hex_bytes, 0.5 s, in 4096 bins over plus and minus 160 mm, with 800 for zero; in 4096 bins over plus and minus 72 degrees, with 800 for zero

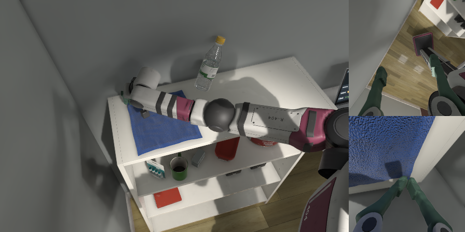R -201 724 618, -46 82 34, -89 -40 -23, 1. L -26 487 -78, 0 100 0, 43 0 90, 100. Camera 1802, -3 80 60, 100 4 0

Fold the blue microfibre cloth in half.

7FE8077FC800800800DB8800800800800800800000
